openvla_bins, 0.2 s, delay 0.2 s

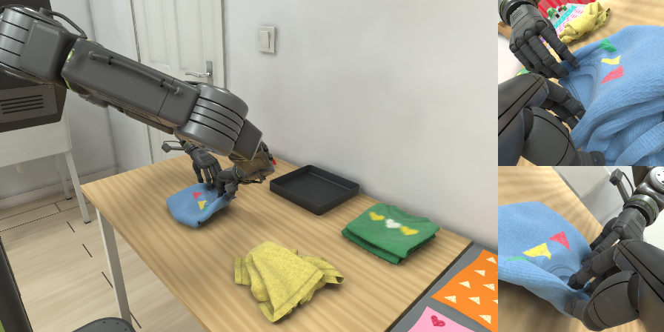R -62 86 995, -6 79 61, -64 -50 58, 0, tips 15 35 103, 23 47 106, 3 48 106, -11 41 103, -23 42 92. L -132 60 1099, 15 95 27, -63 -12 76, 32, tips 13 -17 105, 18 -62 106, 3 -61 105, -11 -62 102, -24 -64 92. Base. Camera 1311, -1 -91 -42

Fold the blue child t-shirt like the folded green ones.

128 128 128 128 128 128 0 128 128 128 128 128 128 128 128 128 128 128 128 128 128 128 129 126 128 146 121 143 97 128 127 128 128 129 128 128 129 128 128 130 128 128 131 128 128 128 128
